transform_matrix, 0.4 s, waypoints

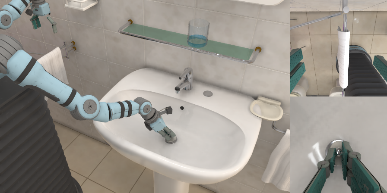R 413 -583 732, 36 -37 -86, -71 -71 0, 11. L 552 212 1004, 0 0 -100, 0 -100 0, 120. Camera -358 -921 1643, 66 39 -64, 49 -87 -3
right matrix: 0.608 -0.707 0.363 0.413 -0.604 -0.708 -0.366 -0.583 0.515 0.003 -0.857 0.732; gripper: 0.011
left matrix: 1.000 0.000 0.000 0.552 0.000 -1.000 0.000 0.212 0.000 0.000 -1.000 1.004; gripper: 0.120

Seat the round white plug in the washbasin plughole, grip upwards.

right matrix: 0.610 -0.706 0.359 0.412 -0.606 -0.708 -0.362 -0.583 0.510 0.003 -0.860 0.732; gripper: 0.040
left matrix: 1.000 0.000 0.000 0.552 0.000 -1.000 0.000 0.212 0.000 0.000 -1.000 1.005
